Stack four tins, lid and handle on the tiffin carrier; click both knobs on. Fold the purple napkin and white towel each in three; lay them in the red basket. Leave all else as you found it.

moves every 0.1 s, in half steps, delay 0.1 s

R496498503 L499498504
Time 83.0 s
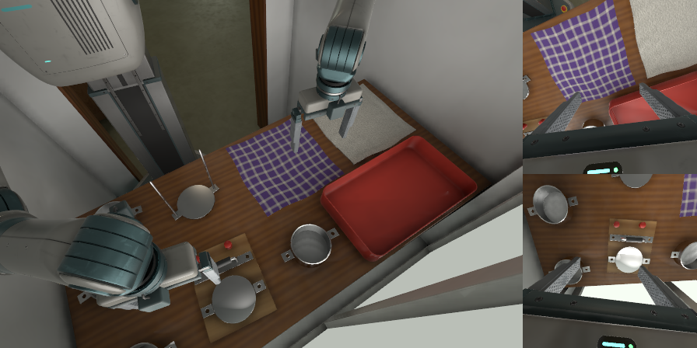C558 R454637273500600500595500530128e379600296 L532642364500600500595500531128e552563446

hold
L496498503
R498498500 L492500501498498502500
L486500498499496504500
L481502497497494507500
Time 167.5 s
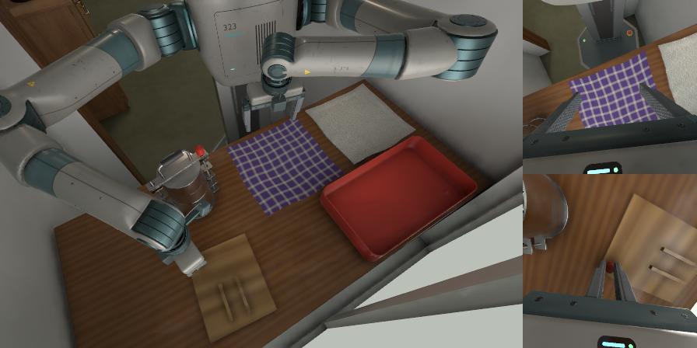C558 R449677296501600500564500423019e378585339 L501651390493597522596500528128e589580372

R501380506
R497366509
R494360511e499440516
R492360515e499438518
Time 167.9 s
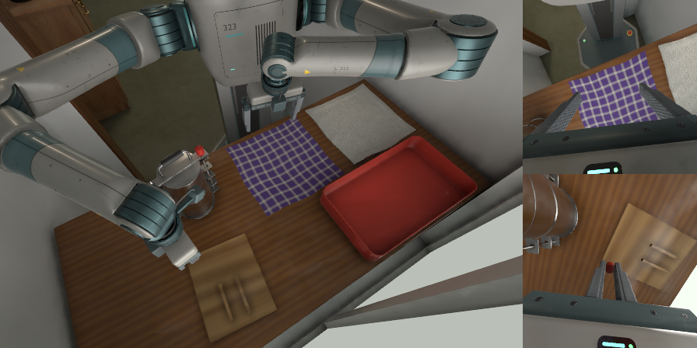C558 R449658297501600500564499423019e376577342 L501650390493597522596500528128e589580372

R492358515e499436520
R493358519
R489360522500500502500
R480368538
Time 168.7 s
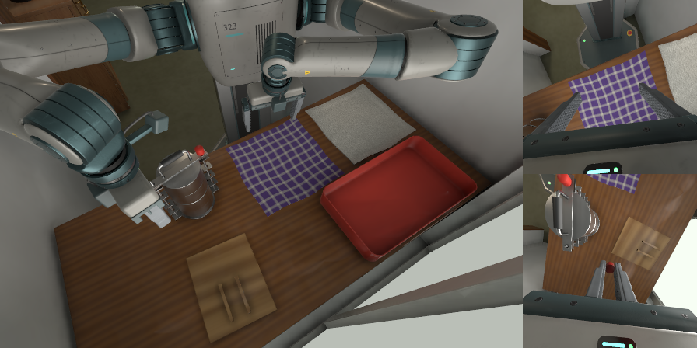C558 R442618308501600499564499423019e368561353 L501651390493597522596500528128e589580372

R432486610
R442494596
R455498574
R473500547502500502500
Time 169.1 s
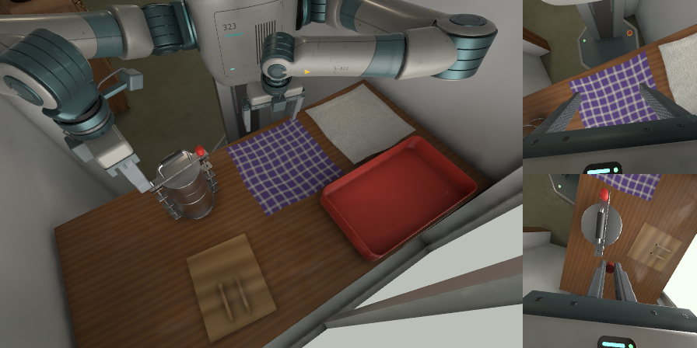C558 R432616324501600499564499423019e356564362 L500650390493597522596500528128e589580372

hold
hold
R501498506
hold
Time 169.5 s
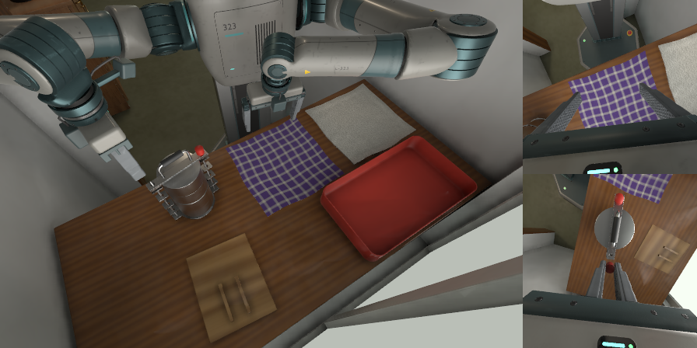C558 R429616328500600500564500423019e354565363 L501651390493597522596500528128e590580372

hold
hold
R505516505
R509536507
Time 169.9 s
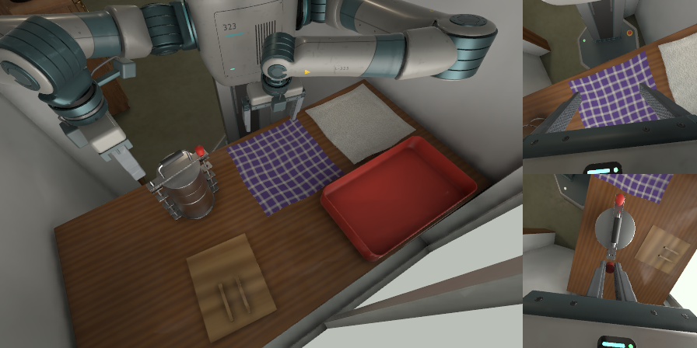C558 R429616328500600500564500423019e354565363 L501650390493597522596500528128e589580372

R511550508
R512552510e499514494
R509544507
R505536505
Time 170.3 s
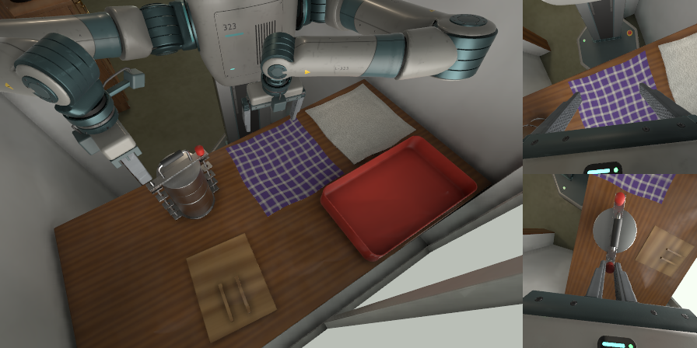C558 R430624329500600500564500423019e354567363 L501651390493597522596500528128e589580372

R503530504
R501528504
R501526504
R503526504
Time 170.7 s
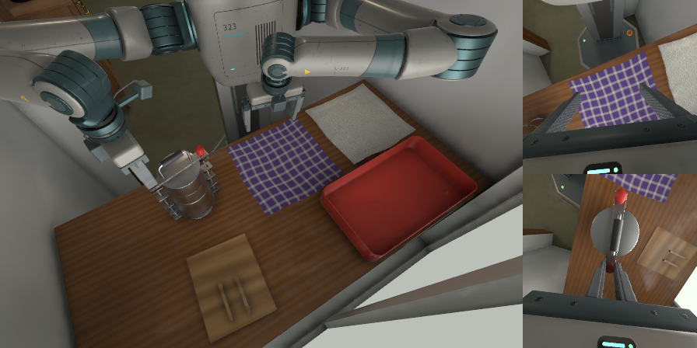C558 R431629329500600500564500423019e353569362 L501650390493597522596500528128e589580372

R503526504
R500524502
R500526502
hold
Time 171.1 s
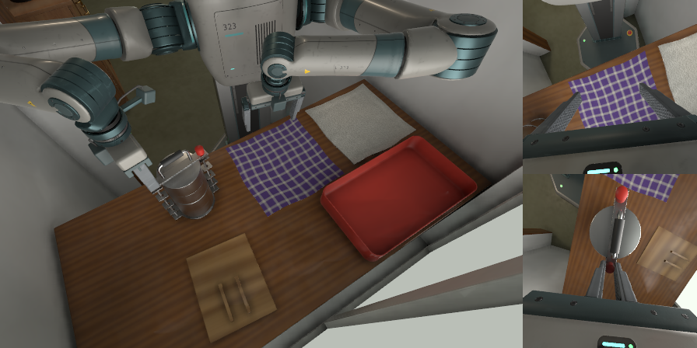C558 R431631329500600499564500423019e353570362 L501650390493597522596500528128e589580372

hold
hold
R500510502
R502500502502500500526
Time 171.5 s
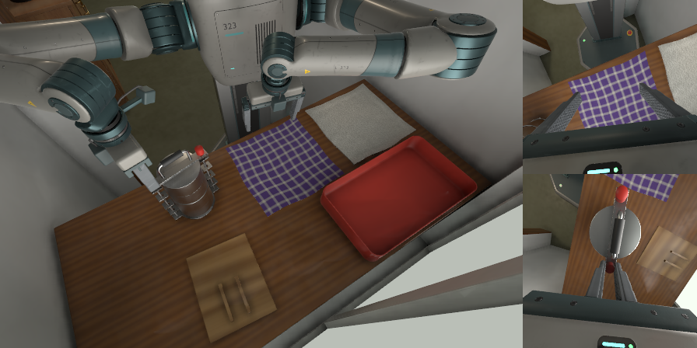C558 R431631329500600499564500423019e353570362 L501651390493597522596500528128e589581372

R502498502
hold
R501490506
R501486506
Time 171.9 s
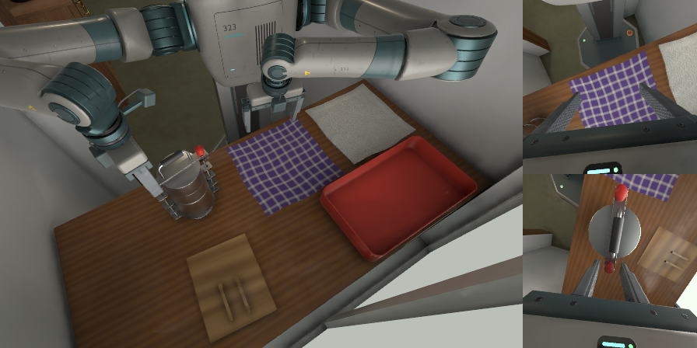C558 R431631329500600500564500423045e353570362 L501651390493597522596500528128e589581372

R501468504
R506446499
R532428497502500502500e538452484
R562422494509500503500
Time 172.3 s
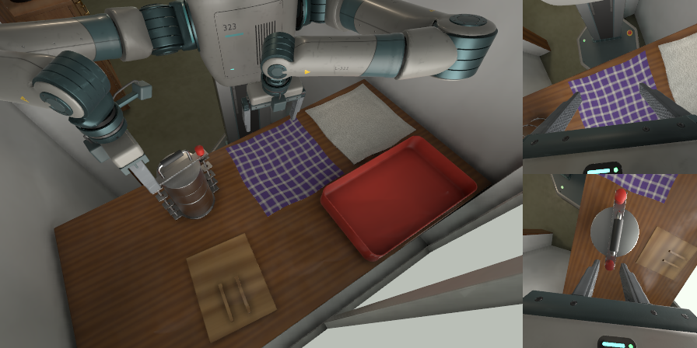C558 R432625329500600500564500423045e354568362 L500650390494597522596500528128e589580372

R593438489513500506500
R617460486517500505500
R629478484519500505500
R629486484519500505500e635462434
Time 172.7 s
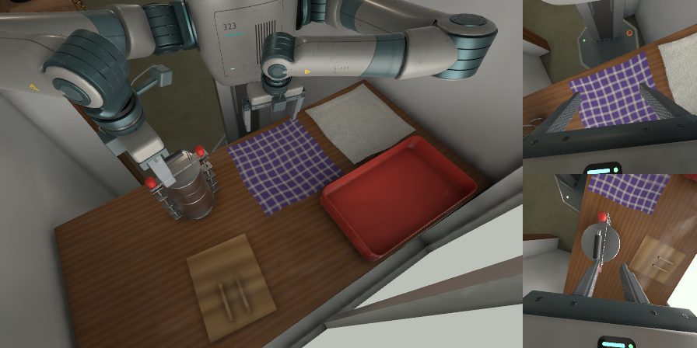C558 R448617326497600509564509423045e372558352 L501651390493597522596500528128e589580372

R613488486515500504500e623472446
R590490492513500504500
R558492497
hold
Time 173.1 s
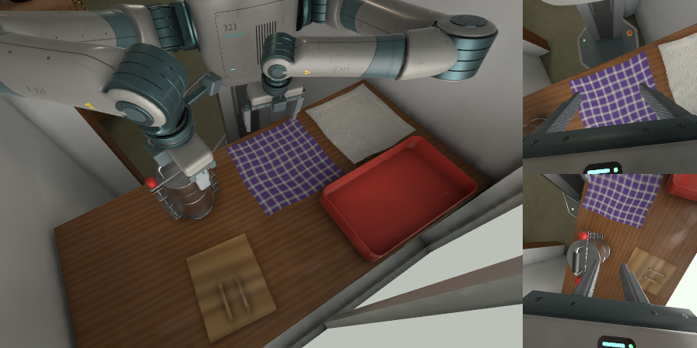C558 R464615324494598517563517424045e389554345 L501650390493597522596500528128e589580372

hold
hold
hold
B500498503
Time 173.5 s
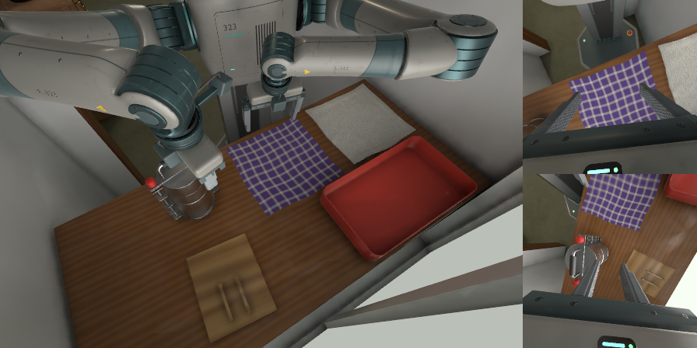C558 R465615324495598518563517424045e390554344 L500650390493597522596500528128e589580372

B499492510
B498483521
B497473532
B496464542
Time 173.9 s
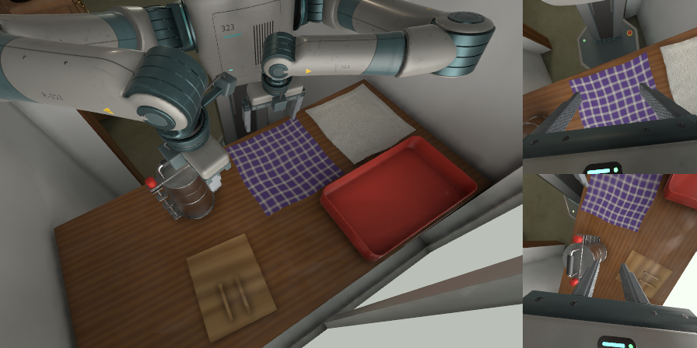C558 R467615323494598517566517427045e390554341 L500651390492597522595500532128e589580375

R496500501 B495456552
B495449561
B495443568
B495438574
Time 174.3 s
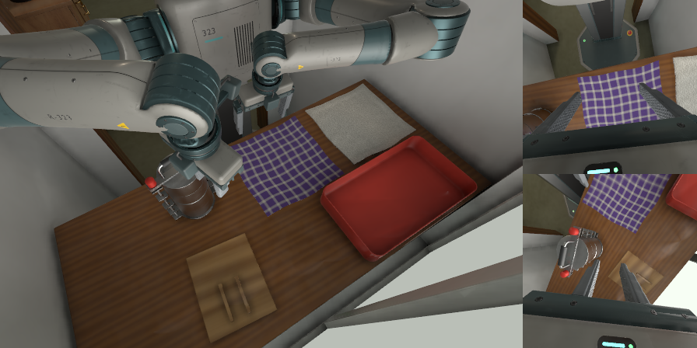C558 R471615318491598516578517440045e393554321 L491650390489597520587500548128e582580392

B495434579
B496432582
B496431583
B495432582
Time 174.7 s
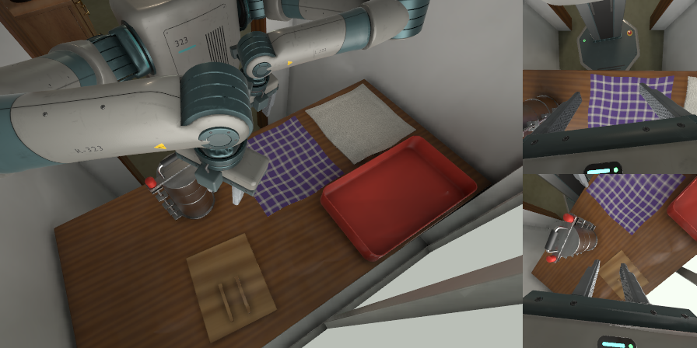C558 R479615313487598513590517460045e403554297 L481650387484597517574500567128e569580410

B495433580
B495437576
B495441571
B495447564
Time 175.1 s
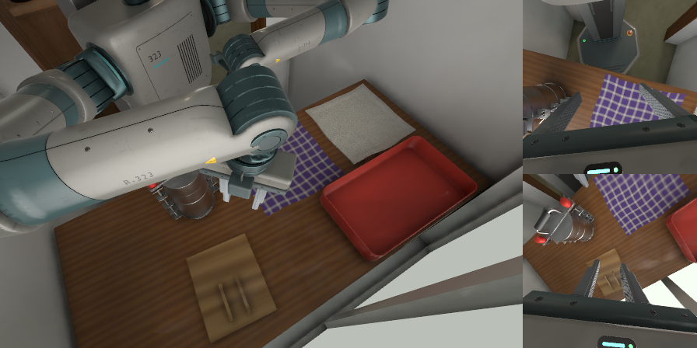C558 R486616309485598510597517481045e416554278 L473650383481597513557500582128e553581425

B496453556
B496461547
B497469537
B497478527
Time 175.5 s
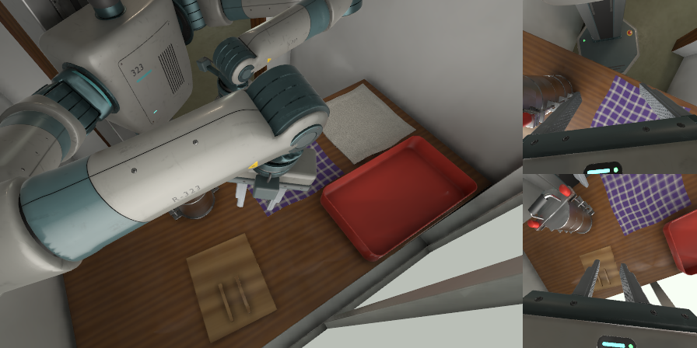C558 R492616308483598508598517495045e427554267 L468651379479597510545500589128e542581432

B499488515
hold
hold
hold
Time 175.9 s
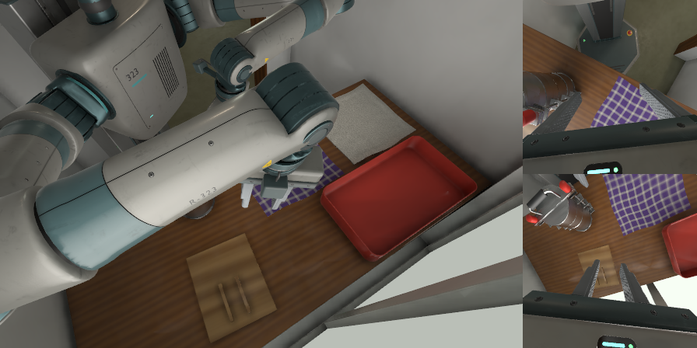C558 R494616308483598508599517498045e429554265 L468651379479597510543500591128e540580434

hold
hold
hold
hold
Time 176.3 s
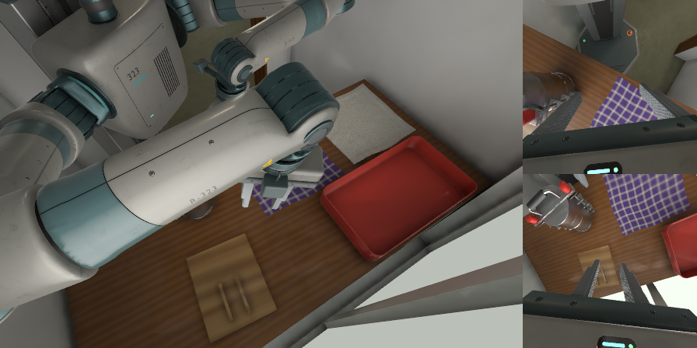C558 R493616308483598508599517498045e429554265 L467650378479597510543500590128e540580433

hold
R499508508502484498500 L514500500500494498500
R500518512502470498500 L530500495499488496500
R501528516504456497500 L543502493499482496500
R502530516504452497500 L551502492499480494500
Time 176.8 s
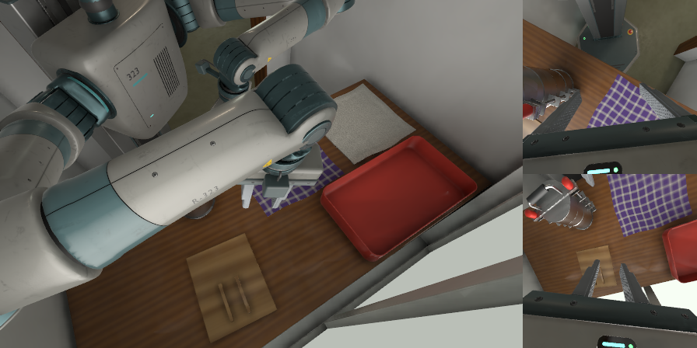C558 R494618309484598506598516510045e430556265 L471651378480598509538500592128e540580435

R503530518504450497500 L557504491501478494500
R503530518503450495500 L561504488501476494493
R501532518503450495500 L565504488501474494500
R501532518503450495500 L567504487501472492490
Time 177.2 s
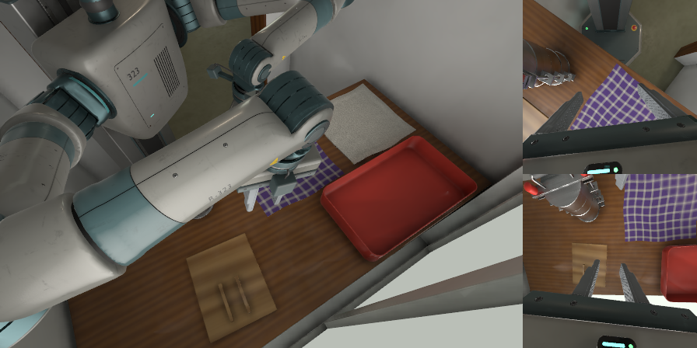C558 R494623312484599504592513537045e433560264 L481652376482598507526498597121e541580440

R501532518503450495500e518522499 L569504487501472492500
R503532518504450497497e518520501 L569504487501474492483
R503530518504450497500 L569504489499474492500
R503530518504450497500 L567502487499474492481
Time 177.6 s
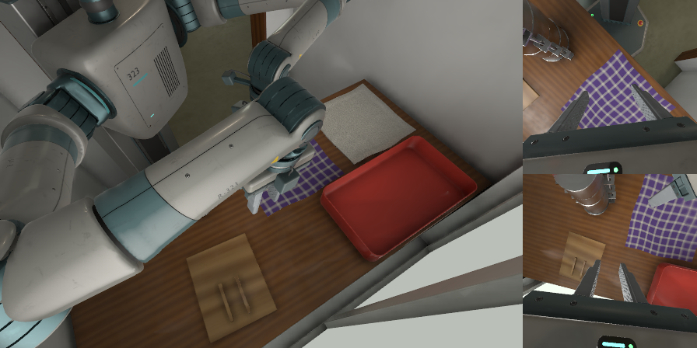C558 R495629314485599502578511561042e435563264 L492653373485599505511497599093e542580445

R503530518503450495500 L567502487499472492500
R501530518505452495496 L567502487501472492483
R502532516505452495500 L567504487501472492500
R501532516504452497500 L567504487501474492486
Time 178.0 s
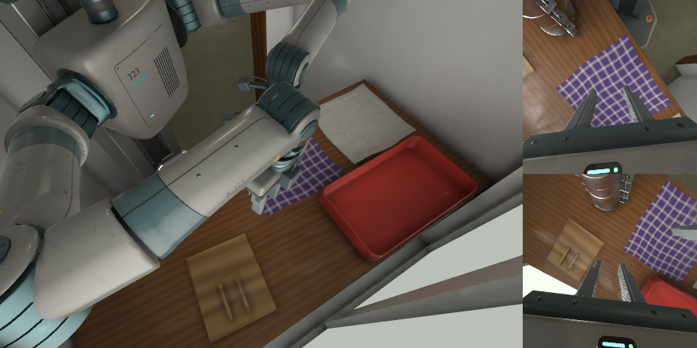C558 R495634317487599500559508580038e437567264 L502653371488599503496497600057e542580448

R502532516503450495500 L569504487501474492500
R503532518503450495497 L569504489501474492494
R503530518503450495500e514522500 L567504489501474492500
R501530518504450497500e514522500 L567504489501472492496
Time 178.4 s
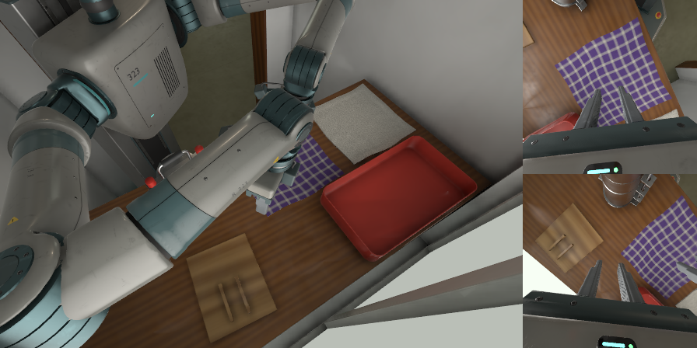C558 R496639319489599499535505594035e440571264 L514654369491600502481496598037e542580449

R503530518504450497500e516524501 L569504487499472492500
R503532518504450497500e514526500 L569504487499474492500
R503532518503450495500e512528498 L569504487499474492500
R503530518503450495500e512524500 L571506487501476492500
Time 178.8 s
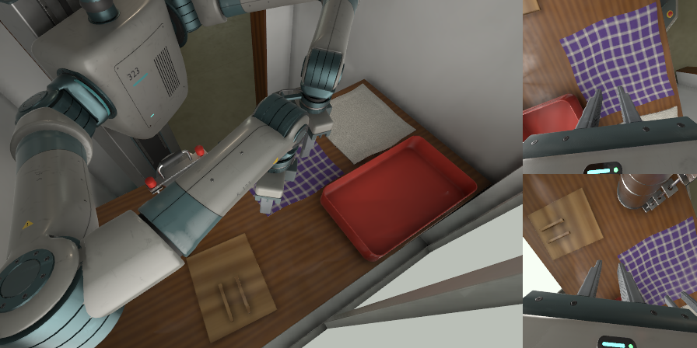C558 R497644322491600498508503600035e442574264 L525655367495600501467497594033e543581450

R501532518505450495500 L569510489501478492500
R503532520505450495500 L567512487501482494500
R503534522503452495500 L565516490499484494500e500508490
R504536524504452497500 L563518488499488496500
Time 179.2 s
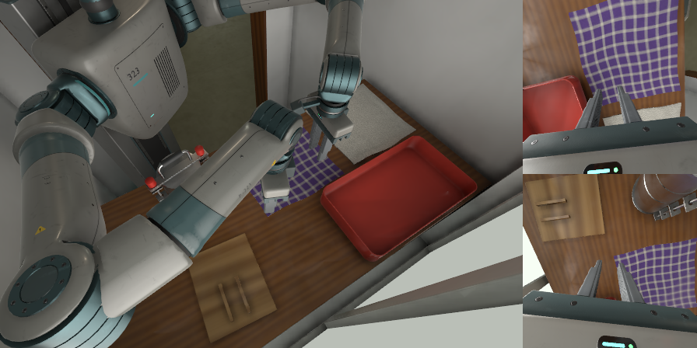C558 R497650324494600499481500598035e443578263 L536657365498600501456498590033e543582448

R505542534504452497500 L557518491499492496500
R507548543504452497500 L551518492
R508552553504464497500 L543516493500498498500
R507548556502478498500 L538516494
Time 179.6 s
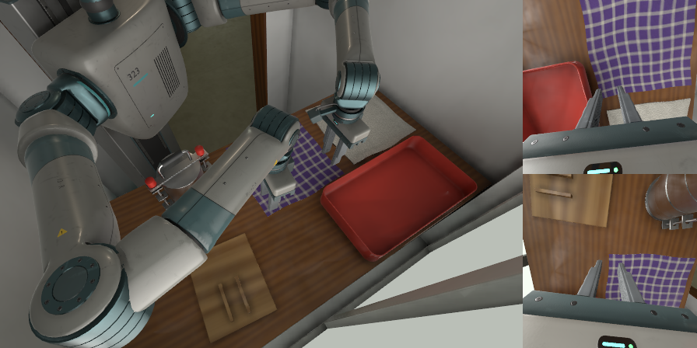C558 R498657330496600499456499590035e448584265 L545660363499600501453498588033e543583447

R505534544 L526512496
hold
hold
hold
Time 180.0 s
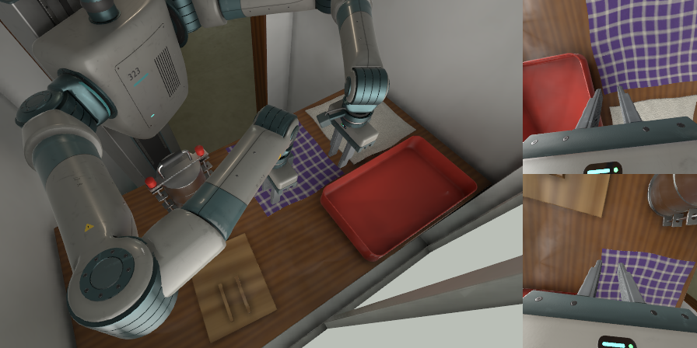C558 R499662335496600499453499588035e452586268 L548662362499600501453499588033e543585446

hold
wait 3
L500496502
R500498500
hold
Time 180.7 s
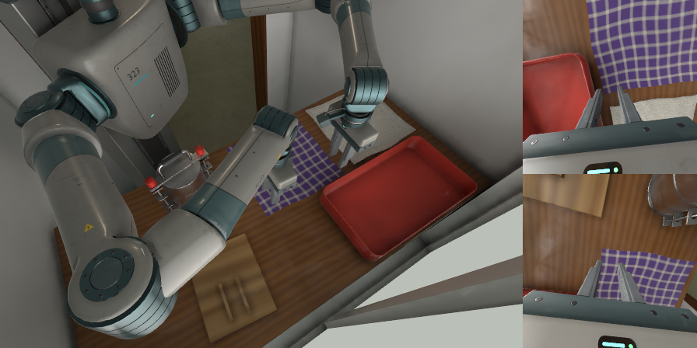C558 R499662335497600500453499588035e452586268 L548662362499600501453499588033e543585446

L498498502
R498500500
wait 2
R501518494493498495492 L499518494493498495493
R504538487489498492500 L502540488487498492500
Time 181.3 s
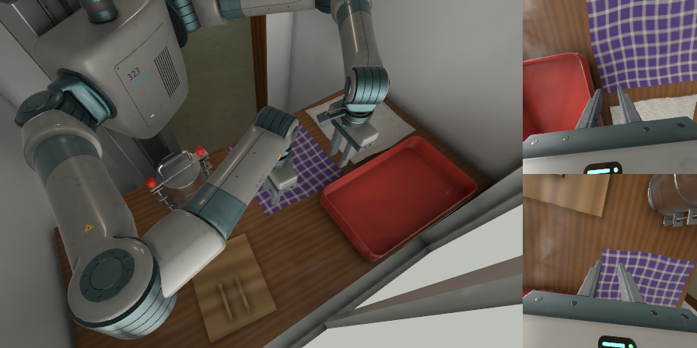C558 R499662335497600499453499588035e452586268 L548662362499600501453499588033e543585446

R504560487487498492500e513524506 L502562488
R505572493e513530504 L503574491491500495500
R502570498e511536502 L500572498
R500562500 L498564500
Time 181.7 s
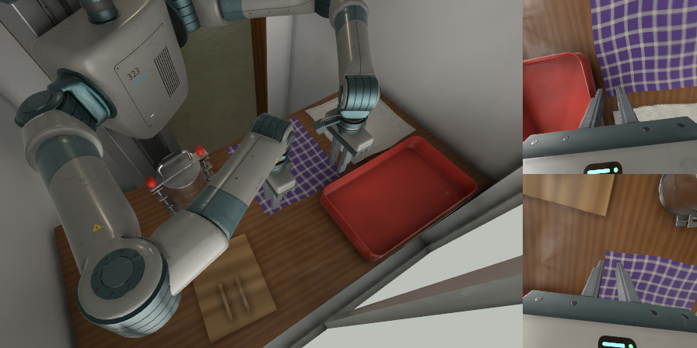C558 R500671333500600494452506588027e454591268 L549671360503600495452505588026e544592448

R498548500 L498550500
R498536502 L498538500e501520492
R498522502
R498512502500500500506 L498510502500500500506
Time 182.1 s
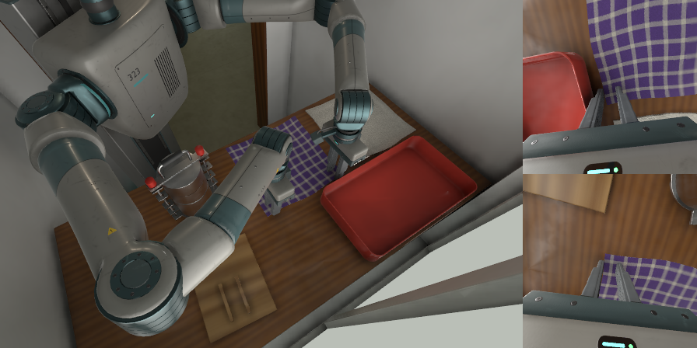C558 R500679333500600493452506587027e455595269 L549680360503600495452506588027e544595447

R496506503 L497506505
R495506505 L495506507
R495508507507500503500 L495508507507500505500
R495510507513500506493 L495510507511500508493
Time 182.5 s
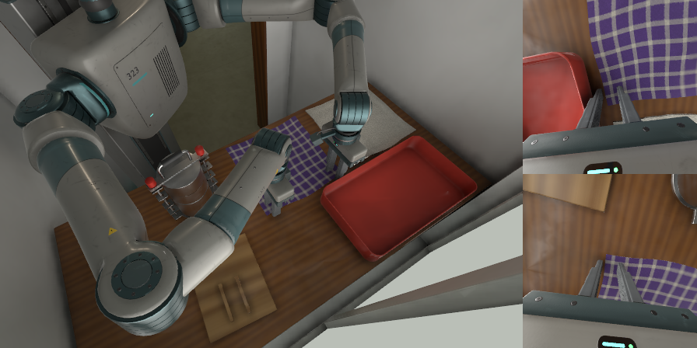C558 R500679333501600494452506588032e454595268 L549680361503600495452506588032e544595447

R495510505513500508500 L497508505511500508500
R496508503507500505492 L497508505509500505486
R495506505 L497506505
R495506505500500502491 L495506509502500500492
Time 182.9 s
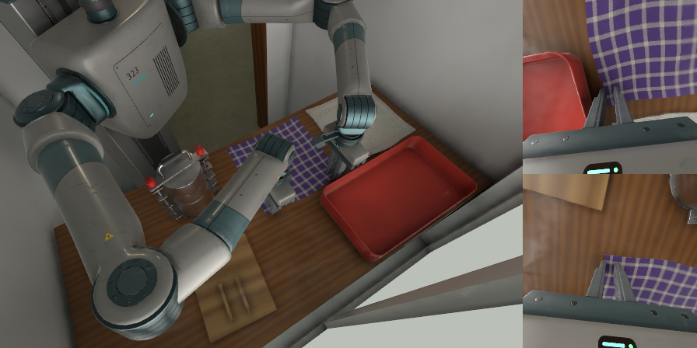C558 R500680334498600500452499588018e453597267 L548680361499600501452499588017e544595444

R493506507 L495506509500500500500
R493506507 L495506509500500500495
R493506507 L495506509
R493506507 L495506509
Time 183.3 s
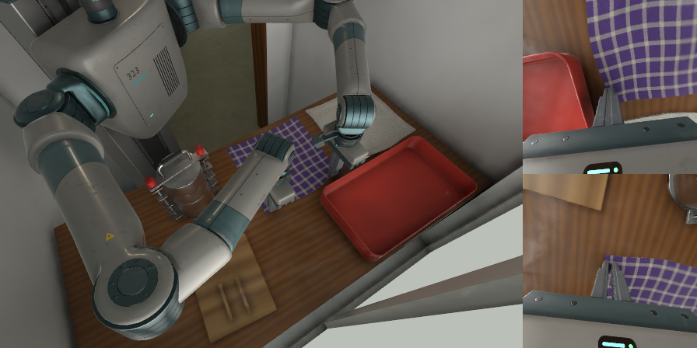C558 R500680335498600500452499588008e453597267 L548680362500600500452500588000e544595445

hold
hold
R496500503 L497500507
R496496503 L497496505
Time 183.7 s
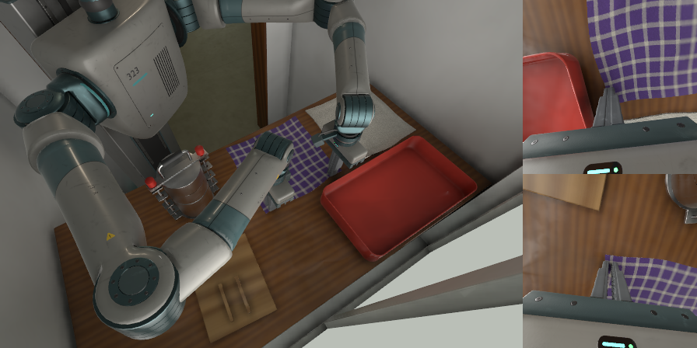C558 R499680335498600500452499588008e453597267 L548680362500600500452500588000e544595445

R496494503500500502495 L497494505
hold
L498494502
hold
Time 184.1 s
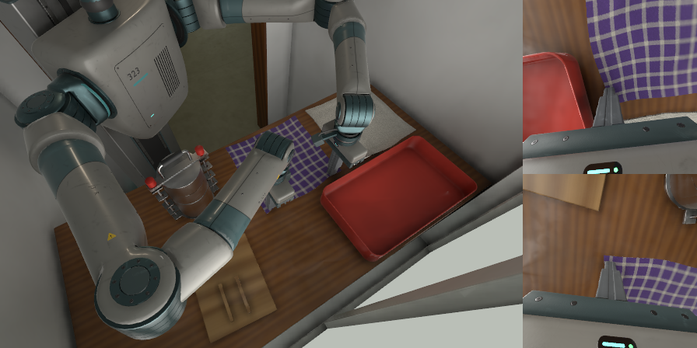C558 R499679336497600500452499588000e453596267 L548680363499600501452499588000e544595446

hold
hold
R502484498500500500518 L500484498500500500518
R503472493500500500533 L503472493500500500533
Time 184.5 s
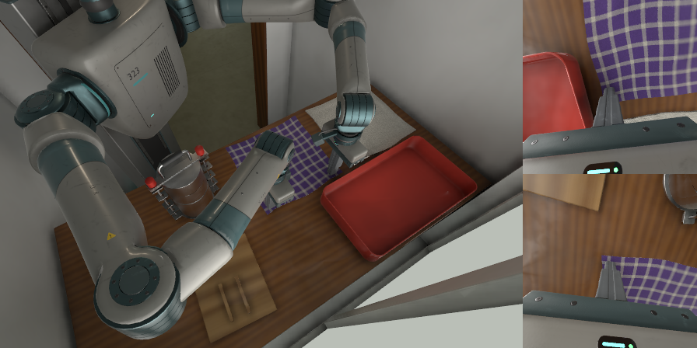C558 R499679336497600500452498588000e453596267 L548679363499600501452499588009e544594446

R505460491 L505460491
R503462491 L503462491
R501472496 L501472496
R500484498
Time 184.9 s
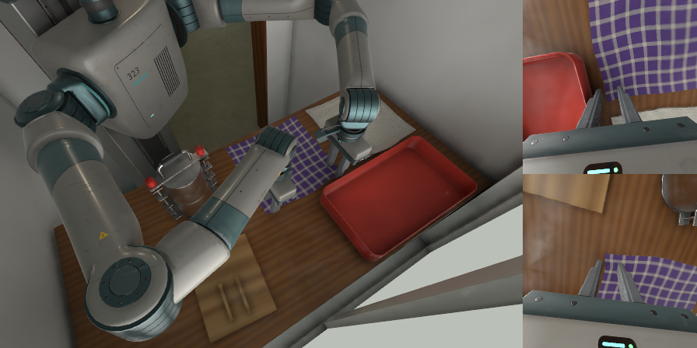C558 R500673334497600500452498588033e452593267 L548674361499600501452499588033e544592445

hold
L500496500
hold
hold
R499514504 L496512501
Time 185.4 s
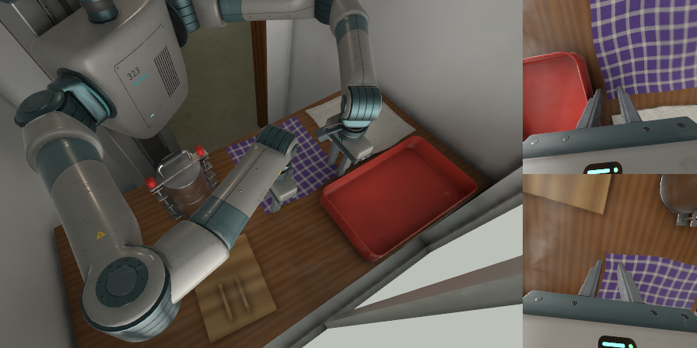C558 R500673334497600500452498588033e452593267 L549673361499600501452499588033e544591444

R501528506498502500500 L496528503500502500500
R501536506 L496538503
R501536504 L498538502
R498532502 L496532503
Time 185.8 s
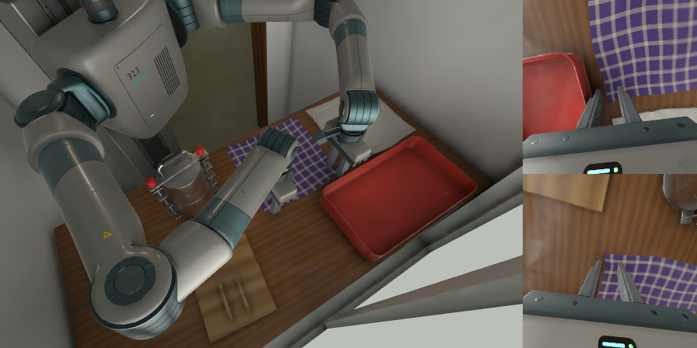C558 R500677335496600499453499588033e453595268 L548678361499600501453499588033e544594444

R498526500500500498500 L496526501
R498518500 L498516500
R498508500500500498492 L498508500500500500492
R496508503500500500500 L498508502
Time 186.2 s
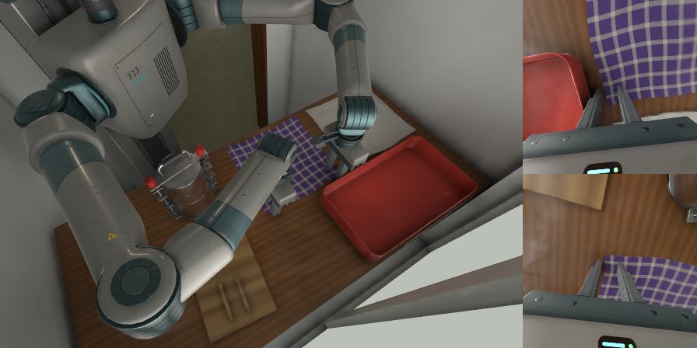C558 R500680335497600500453499588028e453597267 L548680361500600501453499588033e544596444

R496508503500500500488 L497508505500500500483
R496508503 L497508505
R497508505498500500491 L497508507500500500493
R495508505 L495508507
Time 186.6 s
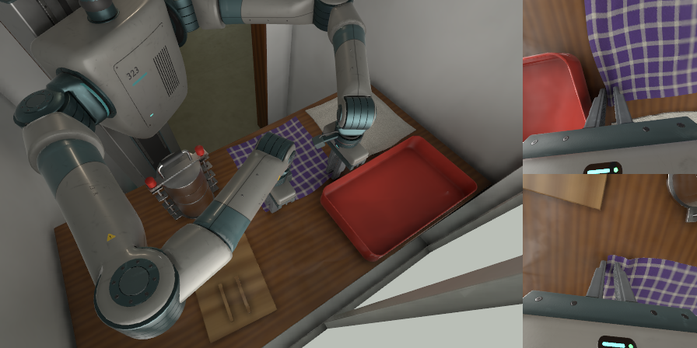C558 R500680335498600500453499588008e453598267 L548680362500600501453499588008e544596444

R495508505498500502500 L497508509500500500495
R493508505 L495508509
R493508507500500502495
L497508509
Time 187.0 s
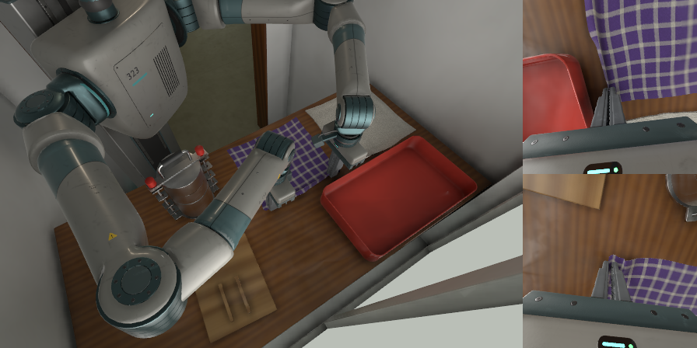C558 R500680336498600499453499588002e454597268 L548680362500600501453499588002e544596445

hold
R494502503 L497500507
R494496503 L497494507e500494498
R494494503 Le499494496
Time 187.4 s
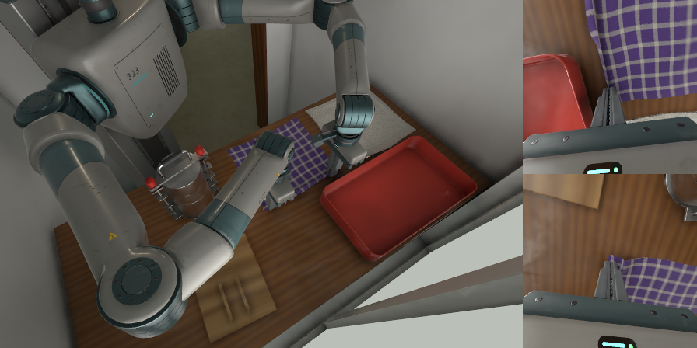C558 R500680336498600500453499588002e454597268 L547680362499600501453499588002e544596445

hold
hold
L500494502
hold
